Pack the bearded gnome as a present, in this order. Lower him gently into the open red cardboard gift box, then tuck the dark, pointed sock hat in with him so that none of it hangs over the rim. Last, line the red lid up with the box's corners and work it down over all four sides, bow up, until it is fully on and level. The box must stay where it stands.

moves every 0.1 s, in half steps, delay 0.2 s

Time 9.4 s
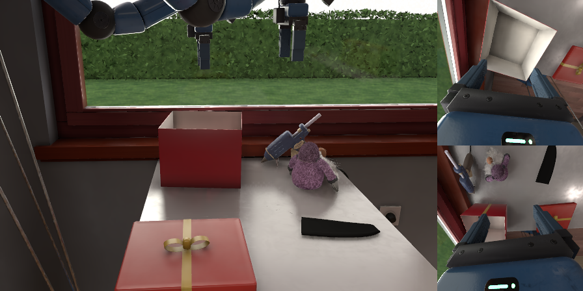C517 R548521505502600502514502401094e491488453 L490530550501600501510500401094e422497513

hold
R501506502501498496500
R507516506505494491500
R515536512509488482500
R526558519514480471500
R535574524517474459500
R538582527517472453500
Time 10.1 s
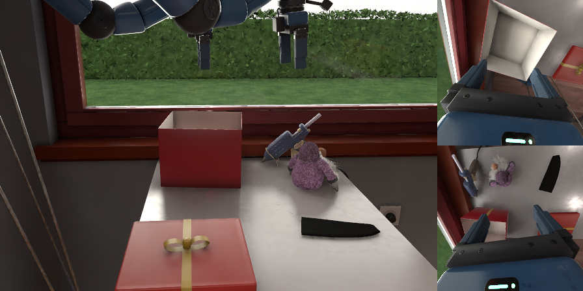C517 R552531509519598512527506404094e487494450 L490531550501600500510500401094e422496513

R538580529516474450500
R534572526513476452500
R525556521509482461500
R517536513505488474500
R509518506504494486500
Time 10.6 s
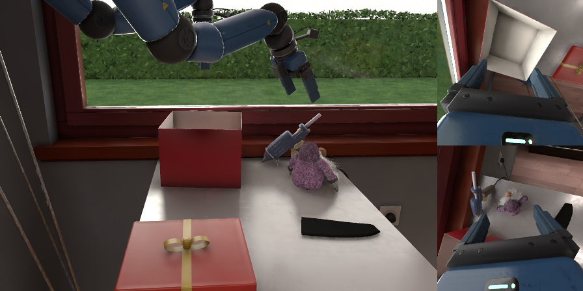C517 R561550516551581529548501412094e476507442 L490530550501600501510500401094e422496513

R502508501502498494500
hold
R500498500
hold
hold
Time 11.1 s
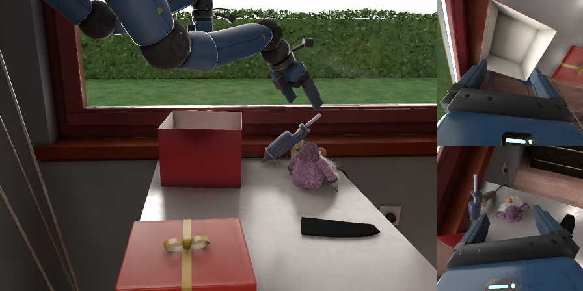C517 R562551516553579531550500413094e475508441 L490530550501600500510500401094e422496513

R500502500
R500510500e500510500 L498508499e500510500
R500522500e500524500 L498524499e500526500
R500536500e500536500 L500538500e500538500
R500548500e500540500 L502548501e498542499
R500550500e500540500 L500550500e498542499
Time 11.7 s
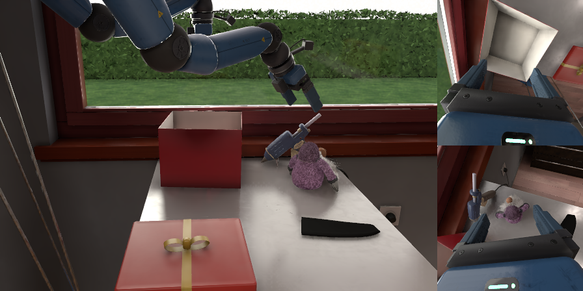C517 R562557516553579531550500413094e475513441 L490536550501600501510500401094e422501513

R500542500e500540500 L500542500e498540499
R498536499e500540500 L498536499e500540500
R498536499e500540500 L499536498e500540500
R498538499e500540500 L499538498e500540500
R500538500e500540500 L500538500e500540500
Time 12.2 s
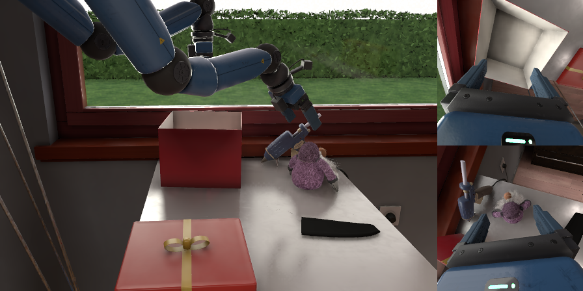C517 R562568516553579531550500413094e475524441 L490547550501600500510500401094e422513513

R500534500e500540500 L500534500e502538501
R500522500e500536500 L500522500e504532501
hold
hold
hold
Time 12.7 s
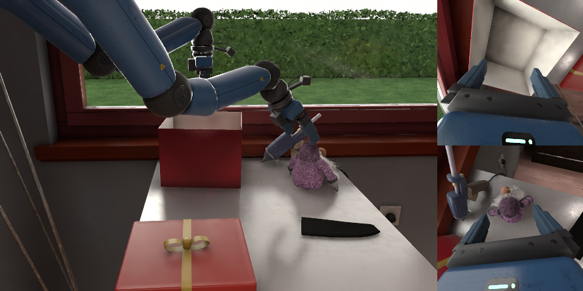C517 R562577516553579531550500413094e475533441 L490556550501600500510500401094e422522513

hold
hold
R506510502
R511520505
R520534512
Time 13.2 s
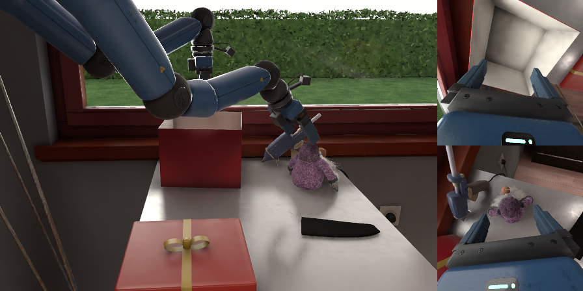C517 R562577516553579531550500413094e475533441 L490555550501600500510500401094e422521513

R525548515
R527550516
R527546516
R522534512
R512520508
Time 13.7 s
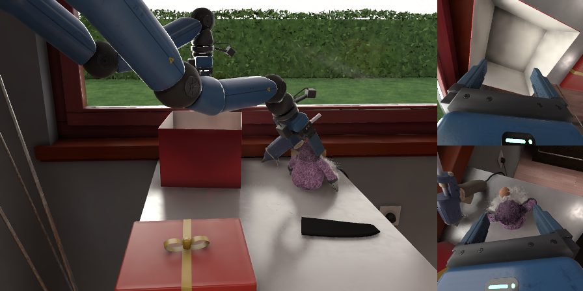C517 R569589520553579531550500413094e483524447 L490555550501600501510500401094e422522513

R503508503
R500500500
hold
R500500500500500500492
hold
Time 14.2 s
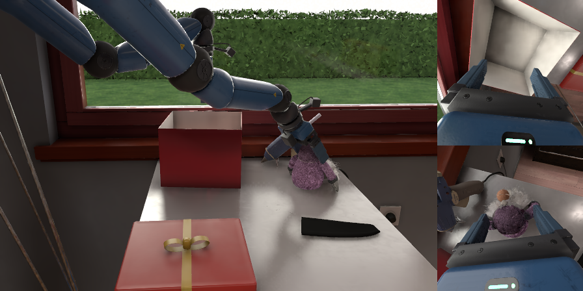C517 R571592521553579531550500413094e485521450 L490555550501600500510500401094e422522513

hold
hold
R498502499500500500492
R498502501
R497504503501500502492
hold
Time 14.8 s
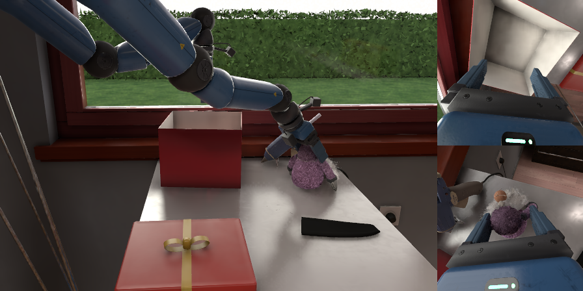C517 R571592521554578530550499413080e486520450 L490555550502600501510500401094e422521513

R498504501501500502492
hold
R498502501500498500492
hold
R498502501500500500492
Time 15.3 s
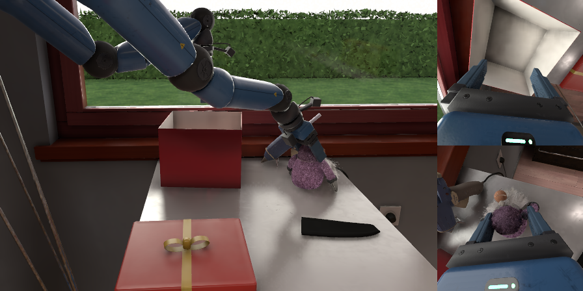C517 R571592521554579531550500413069e486521450 L490555550501600501510500401094e422522513

hold
hold
hold
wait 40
R498490501
R498472501
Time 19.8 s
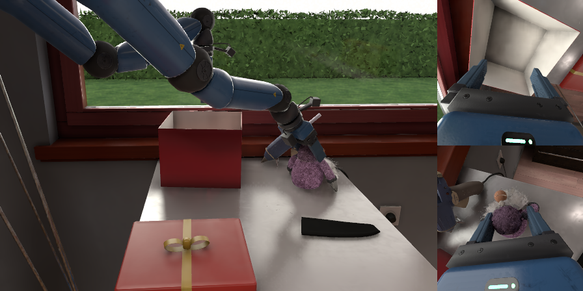C517 R571592521554579530550499413069e485521450 L490555550501600501510500401094e422521513

R501438502
R502410501
R499392498
R499382498
R500380500
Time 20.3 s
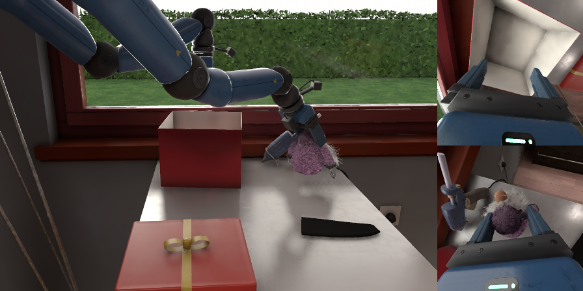C517 R571571521554579531550500413069e483525447 L490555550501600500510500401094e422521513

R500382500
R500392500
R500404500
R500430500
R500456500
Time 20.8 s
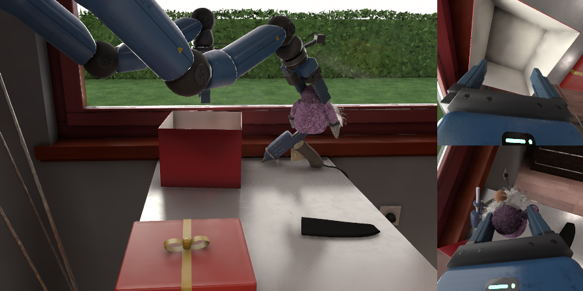C517 R571545521553579530550500413069e485521449 L490555550501600500510500401094e422521513

R498480499
hold
hold
hold
hold
hold
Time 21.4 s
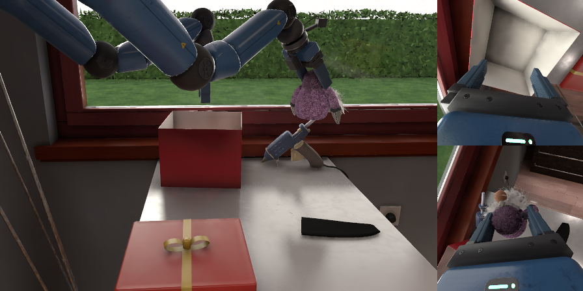C517 R571539521554579530550500413069e486520451 L490555550501600500510500401094e422522513

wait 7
R486496505 L485498502504498495500
R468496510 L467498506507494489500
R438496521500498500500 L441502513511488482500
R413494530 L418502519516482473500
R396494538500496500500 L401500523518478465500
R388494540 L392500524517476461500
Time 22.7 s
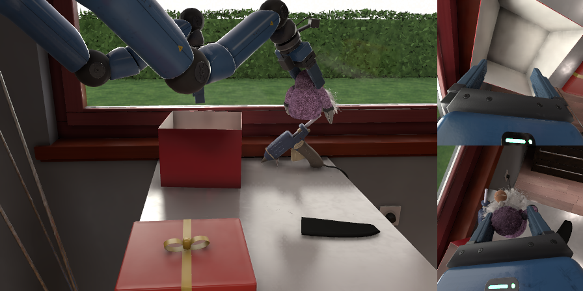C517 R562539525553579531551500414069e479524452 L481556552512599508517506402094e408534509

R386496539500498500500 L390500524517478461500
R388498540502496501500 L390500524515478461500
R389498540 L390498524513478460500
R389496540500498500500 L392496522514480458500
R388498540500496500500 L399496522511482459500
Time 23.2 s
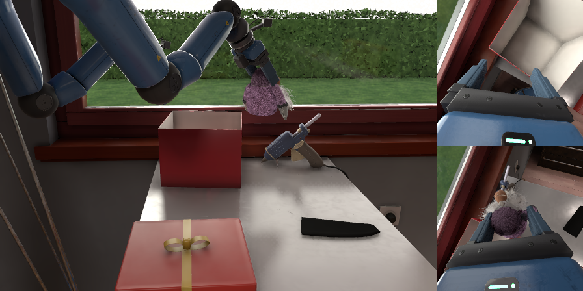C517 R531539537552579533553500415069e464529455 L451556559544586528541509409094e374549492

R389504540500496500500 L410498519509484465500
R403524536 L436498514507490475500
R422546528500498500500 L464498509504494485500
R452568518 L484500504
R477584508
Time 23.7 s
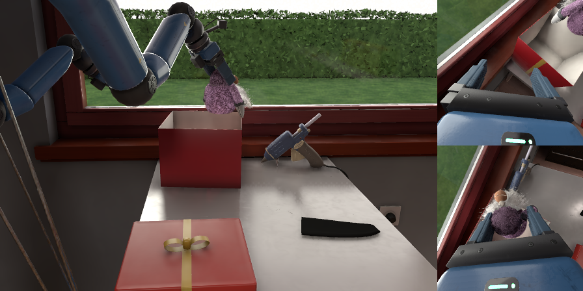C517 R502543547552579534555500416069e452531457 L428555564563565542555500416094e360549472

R491588502 L502502499500500500500
R496586499
R498582499
R499582498
R501580498
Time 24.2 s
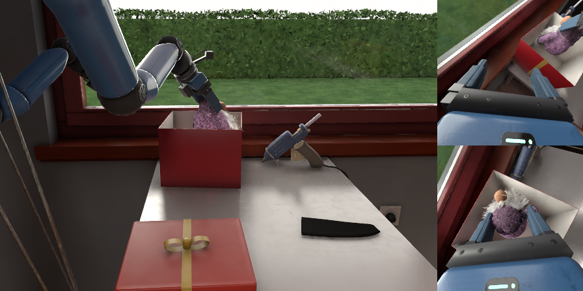C517 R497567549551579534555500417069e449535452 L427555564564564543556500417094e360549472

R500576500
R498560499
R498540499
R499526498 L498498499
R499516498
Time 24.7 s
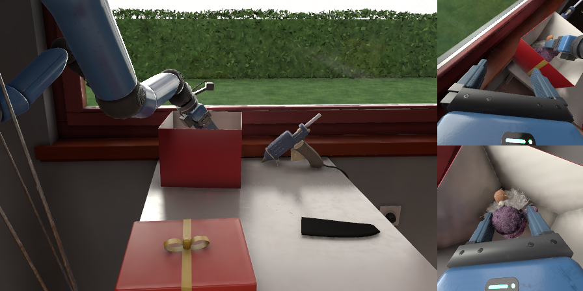C517 R497587549551579534555500417069e449535452 L427555564564564543556500417094e360549472

R498508499
hold
hold
hold
hold
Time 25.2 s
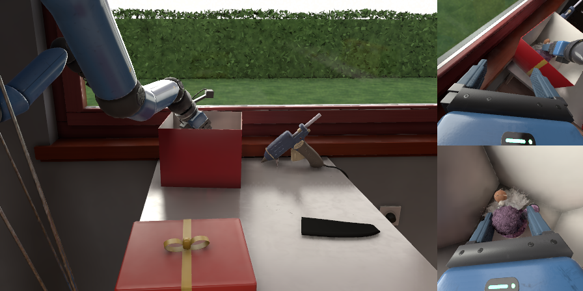C517 R497591549552579534555500417069e449535452 L427555564564564543556500417094e360549472

hold
hold
R500500500499498502512
hold
R500500500500500500500
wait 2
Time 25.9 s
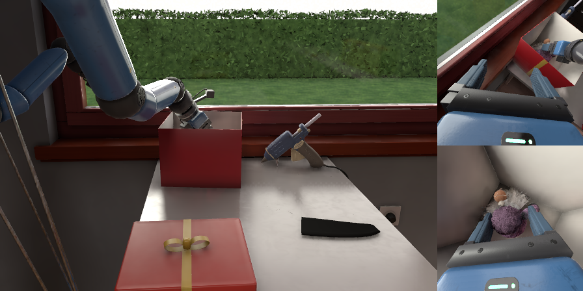C517 R497591549551579535556500417081e449535452 L427555564564564543556500417094e360549472

hold
R499486498
R495468495
R489442493501500496500
R486418490504500493500
R486398490509500488500
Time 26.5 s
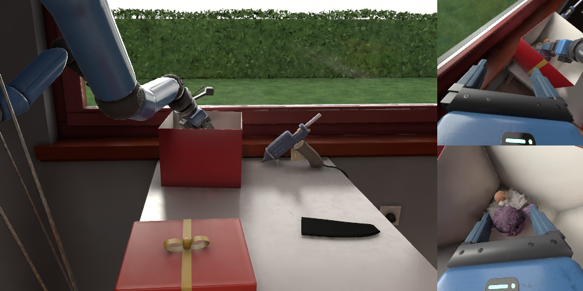C517 R495584548552578535556500417081e448536450 L427555564564564543556500417094e360549472

R493390488514502481494
R515400467512506478500
R539422440509512484500
R561458419505516491500
R575488406501520496500
